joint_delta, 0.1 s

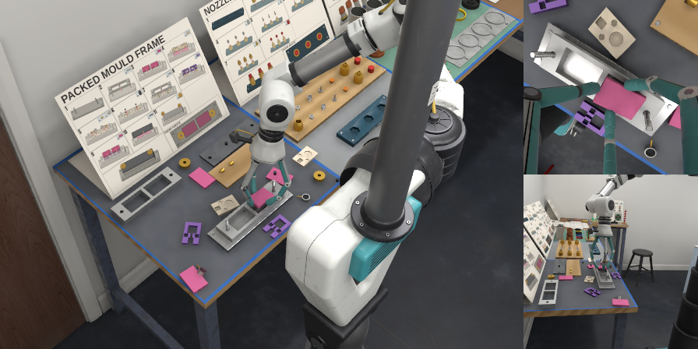R joints 88 59 -124 105 -92 48 -46, 413 -212 851, 0 21 -98, 0 -98 -21, 38, tips 0 -22 198, 24 13 199, -24 12 199. Torso joints 468. Base. Camera -283 517 2182, 43 -46 -78, -72 -69 1

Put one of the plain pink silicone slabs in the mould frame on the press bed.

R502494499501494505511485t500502500i492497498m508498498 B500500500
